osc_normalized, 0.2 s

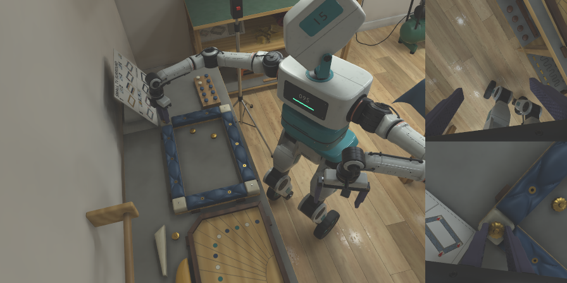R 464 -605 62, 0 0 -100, -7 100 0, 30. L 327 309 177, 0 0 -100, 60 -80 0, 128. Base. Camera 963 508 1242, -37 -53 -76, -74 66 -10

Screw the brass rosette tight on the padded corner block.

[0.000, 0.000, 0.000, 0.000, 0.000, 0.000, 0.31, 0.000, 0.000, 0.000, 0.000, 0.000, 0.000, -1.00, 0.000, 0.000, 0.000]
